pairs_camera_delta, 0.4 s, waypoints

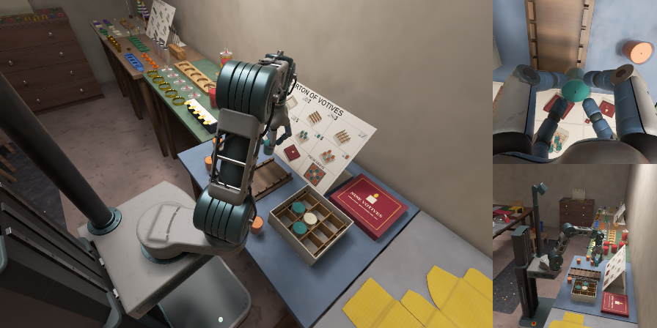R 90 -86 828, -4 67 74, 4 -74 67, 39, tips 0 -28 157, 30 0 157, 0 30 157, -29 0 157. Base. Camera 694, 4 -68 -73

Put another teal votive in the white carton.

position x=+74 y=+109 z=-98 rotation rx=-0.6 ry=+1.2 rz=+1.5 grip=-15 thumb thumb_x=+0 thumb_y=+10 thumb_z=-4 index index_x=-17 index_y=+0 index_z=-7 middle middle_x=+0 middle_y=-17 middle_z=-7 ring ring_x=+16 ring_y=+0 ring_z=-7 | base forward=+0 left=+0 turn_left=+0.0
